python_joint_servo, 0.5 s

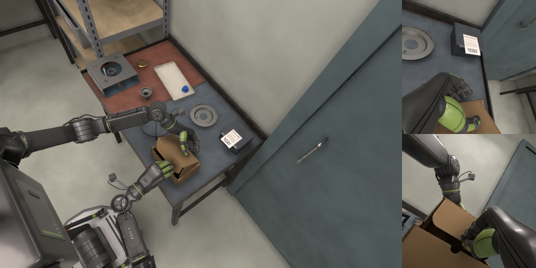R joints 29 24 -75 112 -60 -72 89, 482 -6 102, 84 11 -52, 53 2 85, 0, tips 14 40 124, 21 48 125, 4 49 124, -13 51 121, -28 53 109. L joints 49 11 -34 70 59 -68 60, 598 -25 108, -24 -83 -51, -89 -2 46, 44, tips 15 -17 124, 21 -76 126, 4 -76 125, -12 -77 122, -28 -79 109. Torso joints 405. Base. Camera 285 -296 997, 39 31 -87, 77 -62 13
right.servo_j([0.504, 0.411, -1.317, 1.950, -1.048, -1.248, 1.546])
right.gripper.move(0.000)
right.move_thumb(0.014, 0.040, 0.124)
right.move_index(0.021, 0.048, 0.125)
right.move_middle(0.004, 0.049, 0.124)
right.move_ring(-0.013, 0.051, 0.121)
right.move_little(-0.028, 0.053, 0.109)
left.servo_j([0.862, 0.185, -0.590, 1.216, 1.036, -1.190, 1.046])
left.gripper.move(0.044)
left.move_thumb(0.015, -0.017, 0.124)
left.move_index(0.021, -0.076, 0.126)
left.move_middle(0.004, -0.076, 0.125)
left.move_ring(-0.012, -0.077, 0.122)
left.move_little(-0.028, -0.079, 0.109)
torso.move(0.405)
base.move(0.000, 0.000, 0.000)

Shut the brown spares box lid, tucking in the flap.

right.servo_j([0.508, 0.429, -1.303, 1.971, -0.963, -1.223, 1.518])
right.move_thumb(0.015, 0.045, 0.122)
right.move_index(0.021, 0.050, 0.125)
right.move_middle(0.004, 0.050, 0.125)
left.servo_j([0.785, 0.215, -0.599, 1.329, 0.949, -1.088, 1.048])
left.gripper.move(0.048)
left.move_thumb(0.007, -0.014, 0.124)
left.move_index(0.021, -0.077, 0.125)
